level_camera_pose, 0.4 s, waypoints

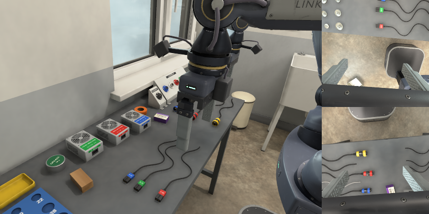R 255 283 734, 0 100 0, -54 0 -84, 110. L 84 230 341, 0 100 0, 54 0 84, 110. Camera 508, 3 48 88, 100 -6 0
R564571434500600500446500416110 L521558335500600500554500584110

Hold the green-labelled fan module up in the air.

R564571433 L493575356483598512555499583088
